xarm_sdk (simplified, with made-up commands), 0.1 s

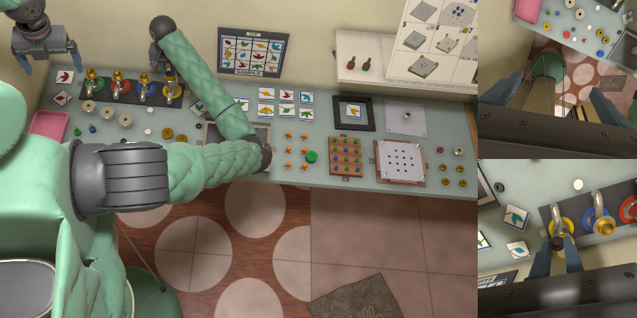R 740 -293 962, 0 0 -100, 22 97 0, 21. L 444 -37 1347, 0 0 -100, 0 -100 0, 110. Camera -302 -366 2200, 47 -10 -88, -11 -99 6
right.set_servo_cartesian([739.8, -293.2, 962.0, -179.9, 0.1, 167.0])
right.set_gripper_position(160)
left.set_servo_cartesian([443.6, -36.7, 1347.1, -179.8, 0.1, 0.0])
left.set_gripper_position(850)

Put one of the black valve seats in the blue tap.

right.set_servo_cartesian([763.1, -242.7, 952.1, -180.0, 0.1, 169.5])
right.set_gripper_position(122)
left.set_servo_cartesian([443.6, -36.3, 1347.0, -179.8, 0.1, 0.0])
